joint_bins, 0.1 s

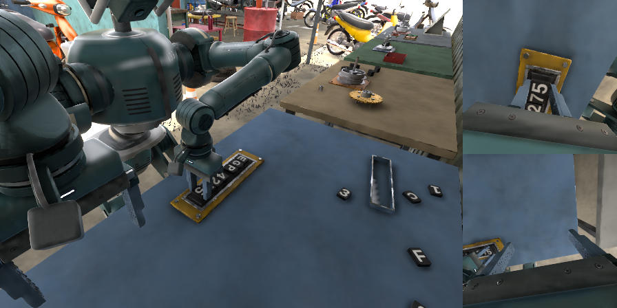R joints 123 64 -102 102 -72 104 -141, 417 -329 212, 0 1 -100, 0 -100 -1, 110. L joints 103 4 -104 107 -80 74 11, 319 -58 37, -1 0 -100, -100 -1 1, 38. Torso joints 262. Base. Camera 635 -359 468, -48 65 -59, 79 61 3

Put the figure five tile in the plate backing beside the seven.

128 128 128 128 128 128 128 255 127 128 127 128 127 127 128 73 128 128 128 128
